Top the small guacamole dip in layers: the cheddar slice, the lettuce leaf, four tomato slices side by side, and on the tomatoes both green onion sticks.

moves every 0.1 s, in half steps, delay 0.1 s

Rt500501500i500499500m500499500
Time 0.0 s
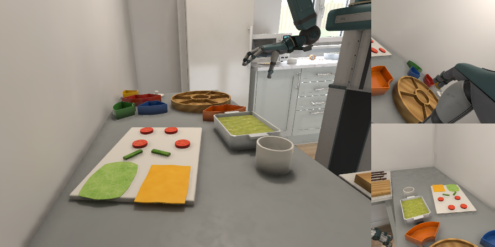C521 R572530481452588500413452508096t515488623i521606624m504606625e592414484

R501498482502494500500t500512501i500488501m500488500
R505496453504484499500t500511501i500486501
R507494428508476499500t500514501i500487501m500488500
R507494414510470498500t500512500i500489500m500488500
R508494410510468498500t500505500i500498500m500499500
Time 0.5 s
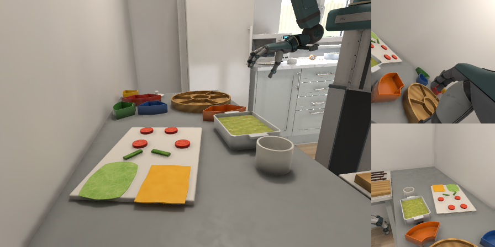C521 R573529469452588497412452494075t515502625i521590626m504593625e593413476

R510492405508468499500t500513500i500492500m500496500
R509492403508466499500t500503500i500499500m500499500
R509494401510466500500t501512500i500492500m500494500
R509492401508468501500t500497500i500501500
R511492401508468501500t500497500
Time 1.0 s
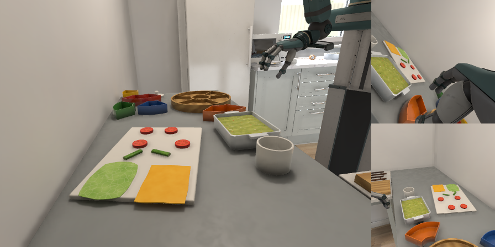C521 R575528444455589491419455463055t516514625i521582626m504586625e599408457

R511492399508468501500
R511492397510468502500
R511492397510468502500
R511492397509470503500
R512492405507474503500
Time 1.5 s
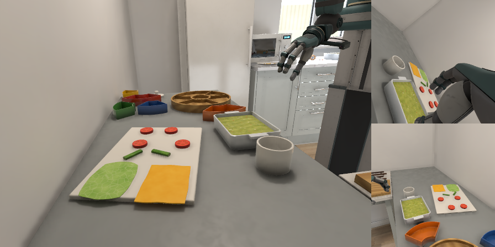C521 R577525417456589487434458437060t515510625i521585626m504584625e610402442

R510494420507478503500
R508496444504486501500
R504498475
hold
hold
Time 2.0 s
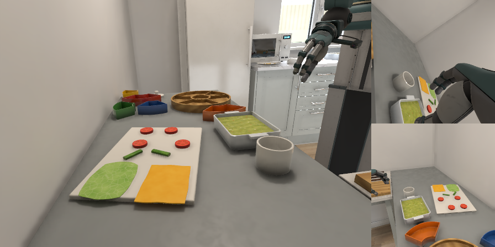C521 R579524402457589485444460427060t515510625i521585626m504584625e617400435

B501500500
R502500500500500500500 B507500500
B517500499
B528500499
R493502497 B539500498
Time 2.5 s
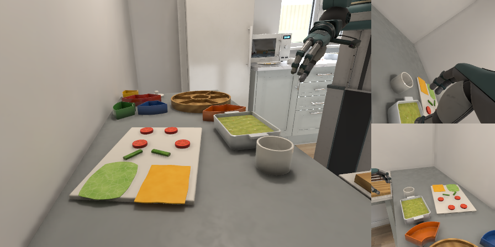C521 R575524400457589484444460427060t515510625i521585626m504584625e614400434

B548500498
B555500497
B561500497
B565500497
B565500497
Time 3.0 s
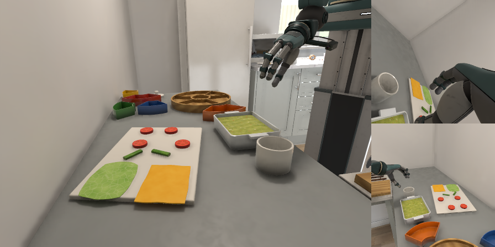C521 R549524386457589485444460428060t515510625i521585626m504584625e590400421

B565500497
B563500497
B558500497
B551500497
B544500498
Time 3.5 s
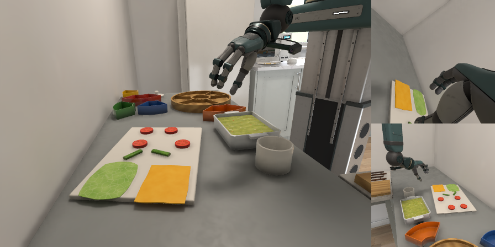C521 R518525371457589485443460428060t515510625i521585626m504584625e559400405

B534500499
B522500499
R504498501 B511500499
hold
hold
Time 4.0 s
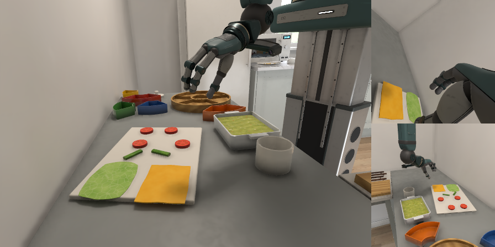C521 R506524365457589485443460428060t515510625i521585626m504584625e545400398

hold
hold
hold
hold
hold
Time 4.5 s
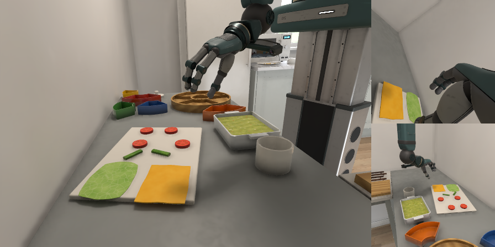C521 R506524365457589485443460428060t515510625i521585626m504584625e545400398

Rt500499500i500501500m500499499
Rt500494501i499507501m500485494
Rt500486500i496514500m501468478
Rt500482499i495517498m502464461
Rt500484498i495513497m502475459
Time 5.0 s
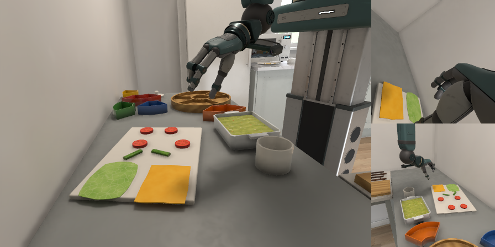C521 R506524365457589485443460428062t515501625i519595626m505560611e545400398

Rm501491472
Ri499503499
Rm500500495
hold
hold
hold
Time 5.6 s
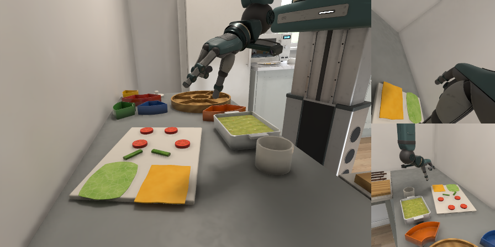C521 R506524365457589485443460428072t515488623i515605624m506544574e545400398

hold
R492480487508496497500t500512502i500488502
R484464472517492491500t500516502i500482502
R478472463524488488500t500515501
R475494457528486486500t500510500i500489500
R472518452528486484500t500509500i500490500
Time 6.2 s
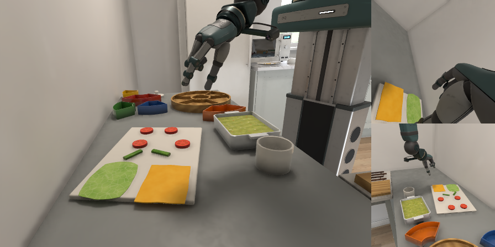C521 R503520360463593495446474420048t515504625i515588626m506544574e550392401

R472536450528484484500t500511500i500489500
R474546451528484486500t500510500i500489500
R475548453528484486500t500508500i500488500
R474548451528484484500t500508500i500487500
R474548451526482484500t500510500i500494500
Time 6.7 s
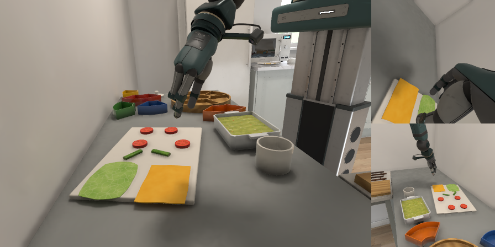C521 R495531347476596517457505410026t515517625i515571626m506544574e548398395

R474548451526482484500t500511499i500495499
R474550451526482484500t500503499i500495499
R474550451524482484500t500505498i501491498m500500498
R474550451524482484500t500501500i500499500m500500501
R475554453522482485500t500506499i500497499m500500499
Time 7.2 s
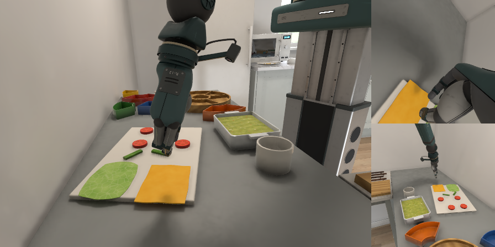C521 R489543336486593535473531409012t515526624i516562625m506544574e542418386

R477554457520484485500t500501501i499504501m500500501
R481546467516488487500t500501500i500499500
R486532476511492492500t500498501i500503501
R494516487504494497500t500500501
hold
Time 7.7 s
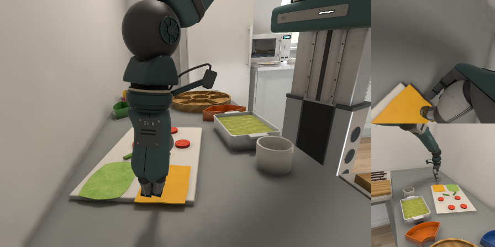C521 R484556327492586550491549414009t515529624i516562625m506544574e540448380

Rt500501500
R498498500
hold
hold
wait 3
R499512506
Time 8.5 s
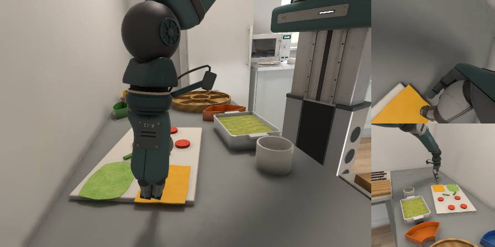C521 R484556326491586550491549413009t515530625i516563625m506544574e540450380

R500526510500502500500
R499534508
R498532502
R501528504
R501518508
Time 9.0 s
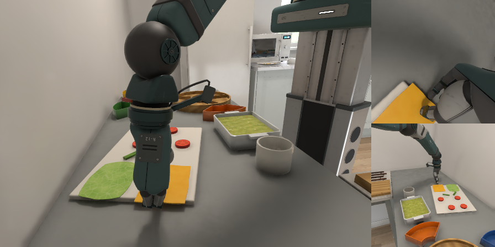C521 R484563328492586550491549413009t515530625i516563625m506544574e539455380

R502508512
R502502514500502500500
R500500510
hold
R500500502i499500500
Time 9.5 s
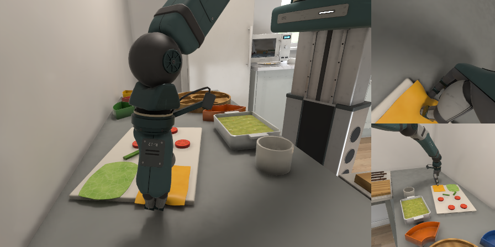C521 R484565330492586550490549413010t515530625i516565626m506544574e539455381

hold
Rt500505500i500494500
hold
R498496500t500505500i501493500
R498494500t500505500i501498499
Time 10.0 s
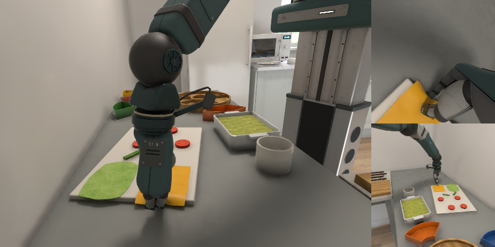C521 R484565330492586550490549413005t516534625i515563626m506544574e539455381

R500492500t499505500i500498499
R500492502t499505500
Rt500505500
Rt500505500
R500498500t500506500
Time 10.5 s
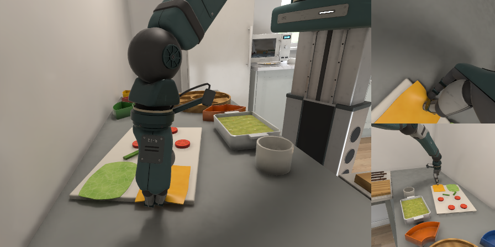C521 R484564330492586550490549413000t515540625i515562626m506544574e539453381

hold
Rt500504499i500497499
R500500498t501504498i501493498m500500499
Rt501506498i502490498m500500497
R500486502
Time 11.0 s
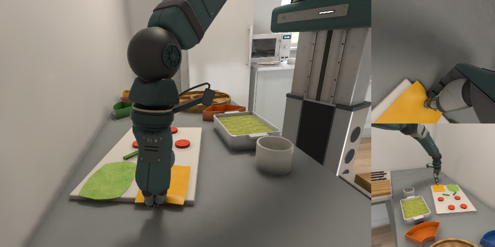C521 R484563330492586550490549413000t515544625i515561626m506544574e539453381

R501466508i501492498m500500497
R500444514m500500497
R501428520500502500500m500500497
R506414527m500500497
R511406535m500500497
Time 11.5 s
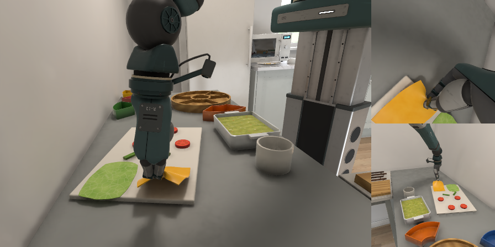C521 R484550333492586550489549413000t515544625i516559626m506544569e538440382

R517404544502500498500
R525410555504498497500
R537428567506496497500
R546446578506492497500
R554470587506490497500
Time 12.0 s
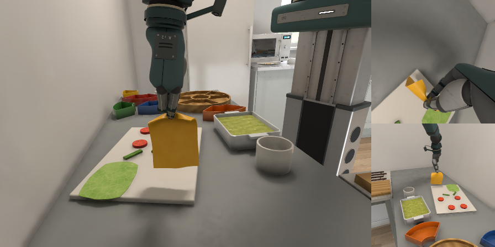C521 R491528348492585551492551414000t515544625i516559626m507544566e543411389

R558488590507490495500
R561498592507490495500
R558500590507490495500
R558500590505490495500
R561500592505490495500
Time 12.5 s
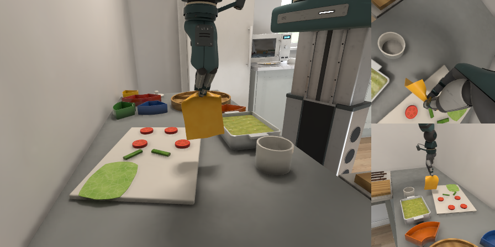C521 R507525372489583555502555417000t515544625i516559626m507544566e549395399

R561500592505492495500
R558500590505494495500
R558500590505494495500
R558500588505496493500
R553500581505498493500
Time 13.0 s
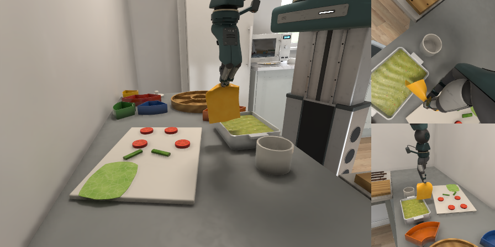C521 R523525397488581557509558419000t515544625i516559626m507544566e553385409

R547500572
R540500563501500496500
R534500551503500495500
R524500539
R516500528502502498500
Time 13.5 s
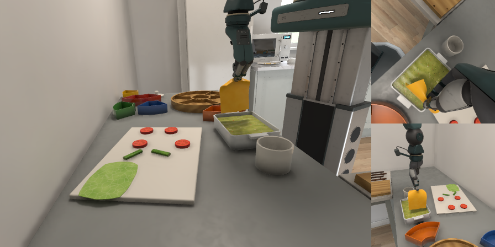C521 R535525415490580559512560421000t515544625i516559626m507544566e554381417

R510500515
hold
R500500500
hold
hold
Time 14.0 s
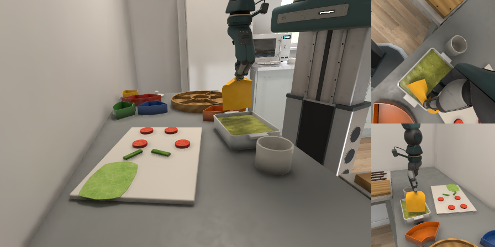C521 R537525418491580560512560421000t515544625i516559626m507544566e554380419

hold
hold
hold
hold
hold
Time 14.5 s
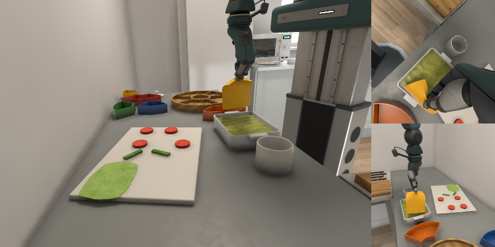C521 R537525418491580560512560421000t515544625i516559626m507544566e554380419

hold
hold
hold
hold
R500502500
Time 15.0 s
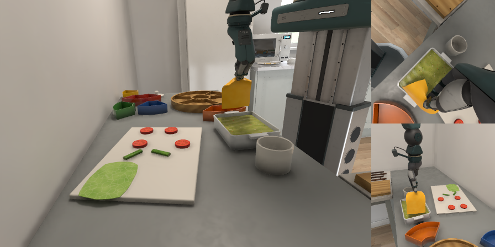C521 R537525418491580560512560421000t515544625i516559626m507544566e554380419

R500518498
R501534494
R503540481
R505540469
R506536459
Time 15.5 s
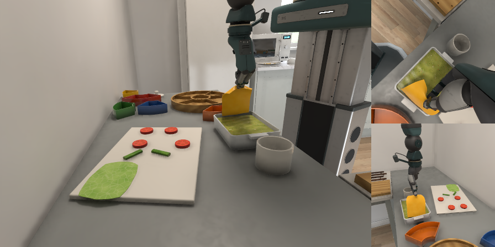C521 R537532415491580560512560421000t515544625i516559626m507544566e550385415

R507532454
R507532454
R507532454
R506534457
R506538461
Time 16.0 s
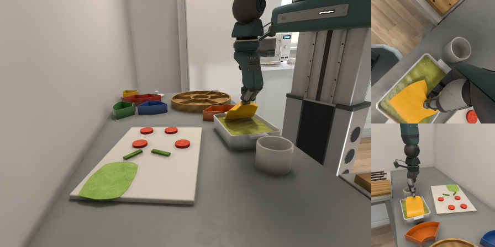C521 R539541402491580560512560421000t515544625i516559626m507544566e547394403

R505540465
R505538467
R504534471
R503532477
R504526483
